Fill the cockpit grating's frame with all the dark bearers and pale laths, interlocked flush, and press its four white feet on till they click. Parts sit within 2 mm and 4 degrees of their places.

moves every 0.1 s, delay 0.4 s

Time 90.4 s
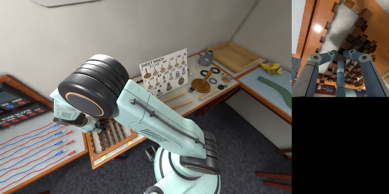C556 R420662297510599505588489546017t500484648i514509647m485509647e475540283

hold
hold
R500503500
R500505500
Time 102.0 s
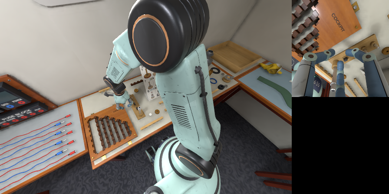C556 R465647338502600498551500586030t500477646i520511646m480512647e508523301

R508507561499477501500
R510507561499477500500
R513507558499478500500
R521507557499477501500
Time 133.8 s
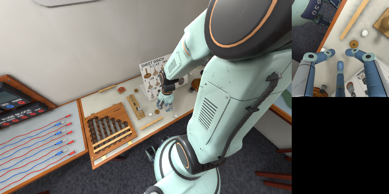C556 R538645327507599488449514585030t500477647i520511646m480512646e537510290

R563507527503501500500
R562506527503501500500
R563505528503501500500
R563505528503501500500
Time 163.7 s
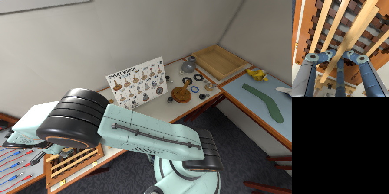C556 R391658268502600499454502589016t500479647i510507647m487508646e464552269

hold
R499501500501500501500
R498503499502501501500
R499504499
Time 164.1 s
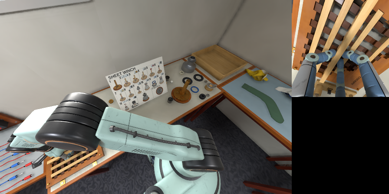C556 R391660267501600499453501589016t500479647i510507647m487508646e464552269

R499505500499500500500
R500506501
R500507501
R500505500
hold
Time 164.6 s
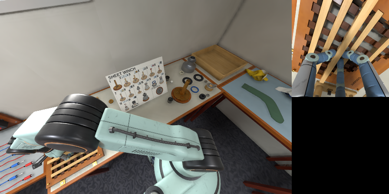C556 R390661267500600501454499589016t500479647i510507647m487508646e463553268

hold
R500500500502500498500
R500500499504499497500
hold
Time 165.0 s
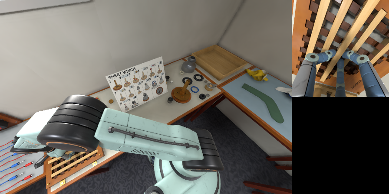C556 R390663267500600500454500589016t500479647i509507647m487508646e462554268

R500501500500500499500
hold
hold
hold
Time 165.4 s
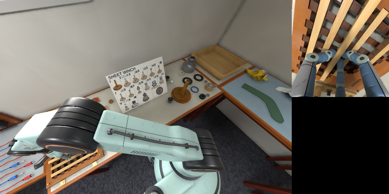C556 R390663267503600503453499588016t500479647i510507647m487508646e462555267

R500502500t500502500i499499500m500499500
Rt500499500i500499500m500499500
Rt500498500i502501500m498501500
Rt500495500i504502500m496502500
Rt500496500
hold
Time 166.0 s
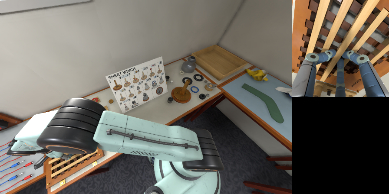C556 R390663267503600502454499589016t500479647i510507647m487508646e461555267

Rt500497501
Rt500497501
R500497500t500495501i501501500m499501500
R500491500
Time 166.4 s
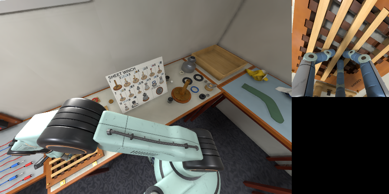C556 R390663267503600502454499589023t500477646i513509647m483510646e462556267

R506483500t500499500i506503500
R517478501t500504500m499500500
R531476503t500505499m499500500
R545476505
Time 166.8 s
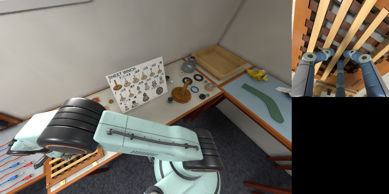C556 R390662267503600502454499589027t500473647i514509647m482511646e462555267

R555481506500501500500
R560488506
R561494508499500500500i501500499m499501500
R561499510
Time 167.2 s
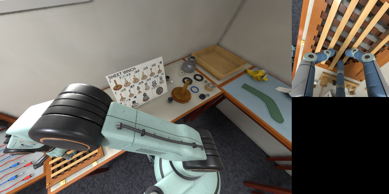C556 R403652268503600503453499588029t500477647i519512647m481511646e472540269

R561503513499500500500
R559506516m499500500
R557511519499499500500
R555518522498498499500
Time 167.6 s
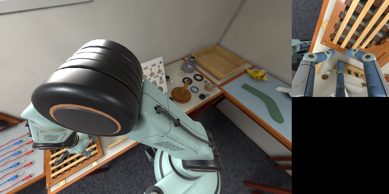C556 R429649271501600502454499589029t500477646i520512646m481511647e489524272

R542521518498499499500
R522520510500500500500
R508515503502500500500
R502506500
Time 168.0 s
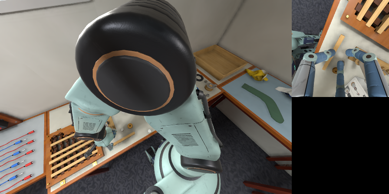C556 R454654279501600499452501588030t500477646i520512646m480511647e500518277

hold
hold
hold
hold
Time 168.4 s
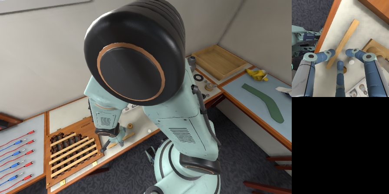C556 R461660281501600500452500588030t500477646i520512646m480511647e498519279

hold
R499501500
hold
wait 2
R501508500500499501500
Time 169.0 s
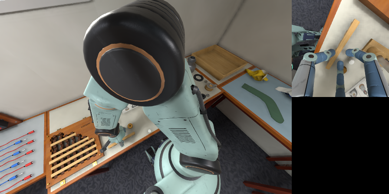C556 R461660281501600500452500588030t500477646i520512646m480511647e498520279

R501517500500498501500
R500518500
R500515500t500505500i497498500m504498500
R501509500
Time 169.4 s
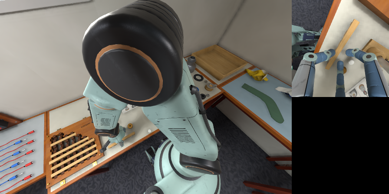C556 R460660281500600500452500588030t500477646i520512646m480511647e497520279

Rt500505500i497498500m504498500
Rt500499500i496498500m505497500
Rt500499500i496497500m500499500
Ri496497500m499500500
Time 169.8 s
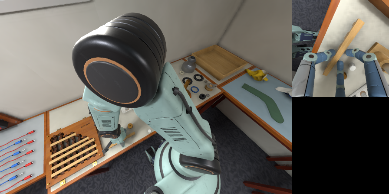C556 R461668281500600500451500587026t500480646i519511646m481511647e492524281

Ri496497500
Ri496497500
Rt500502499i498498499m503498499
Rt500503499
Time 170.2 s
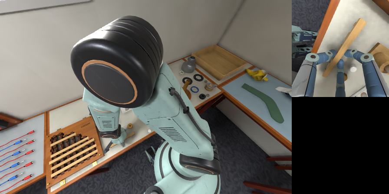C556 R461668281500600500451500587022t500480647i515509647m484509647e492524281

R499499500
R499494500t500502499m501499499
R500487500
R501474500
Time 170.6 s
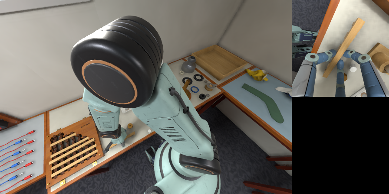C556 R461668281500600500451500587020t500480647i513508647m484509647e492524281

R500465500
R500476499
R500492500
hold
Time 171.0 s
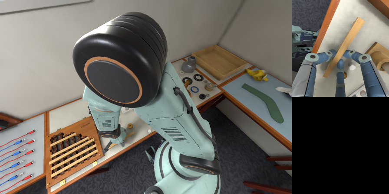C556 R461663281500600500451500587019t500480647i513508647m485509646e497520279

hold
R488490496
R474480493500501500500
R459478489
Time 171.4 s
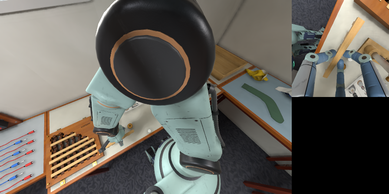C556 R461655281500600500451500587019t500480647i513508647m485509646e503517278

R448481487499502500500
R442487488499502500500
R440494490
R438499493500501500500
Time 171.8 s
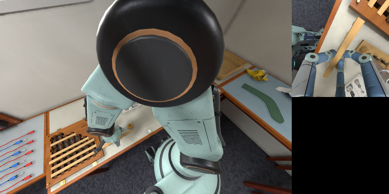C556 R453650279500600500451500587019t500480647i513508647m485509646e502517276

R438502497
R437504500499501501500
R438506502
R439509503499499502500
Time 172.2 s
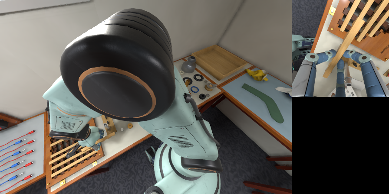C556 R428645275501600500453500588019t500480647i513508647m485509646e488525273

R440513504
R441520505499499501500
R447526504498499500500
R466525503499500501500
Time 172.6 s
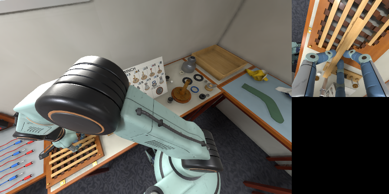C556 R400647275501600499454501589019t500480647i513508647m485509646e472541273

R485520502502500502500
R496511501
R499504500
R499501501500500501500
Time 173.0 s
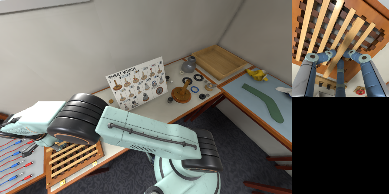C556 R377655277502600496453504588019t500480647i513508647m485509646e458567272

hold
hold
R500501500501500501500
R500504501
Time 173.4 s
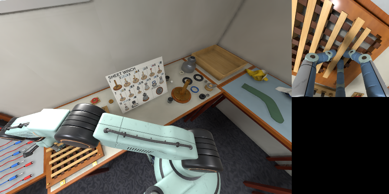C556 R375659277500600498453501588019t500480647i513508647m485509646e456569272

R500505501500500500500
R500506501499500499500
R500507501
R500507501
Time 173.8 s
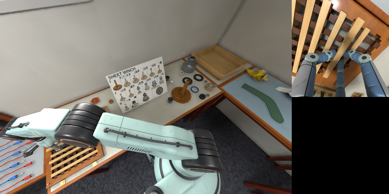C556 R374660277499600499453500588019t500480647i513508647m485509646e457569272

R500504500
hold
hold
hold
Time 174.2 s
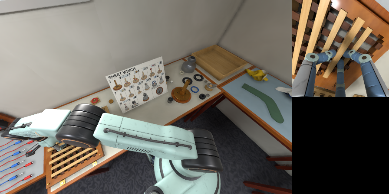C556 R375663278500600498453501588019t500480647i513508647m485509646e456571272

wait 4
R500501500i500499499m500499500
Rt500501500i500499500
Rt500499500i501501500m499501500
Rt500498500i502501500m498501500
Rt500498500
hold
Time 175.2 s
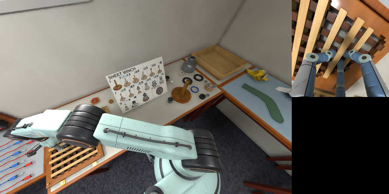C556 R374663278499600498453501588019t500480646i513508646m485509646e456571272

R500499500t500497500i501500500m499501500
R500494500
R503486498t500497500i502501500m498501500
R517474488500499499500t500500501i505502500
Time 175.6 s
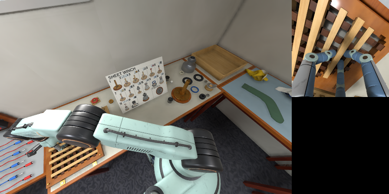C556 R374664278500600498453501588022t500479646i515509646m484510646e456571272

R532468477i505502500m497501500
R537481474501498500500t500501500
R534499478502498500500
R519506488
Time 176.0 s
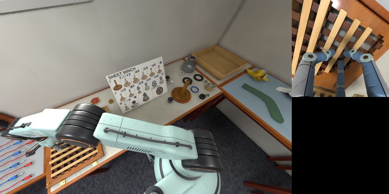C556 R376659277500600498453501588026t500476646i516510646m482511646e459564271

hold
hold
hold
R500505500
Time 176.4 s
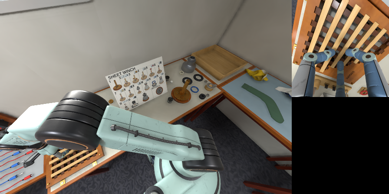C556 R390654267499600500451500587030t500477647i520511646m480512646e466548268

R500511499500499500500
R499514500500498500500
R499514500
R500513500
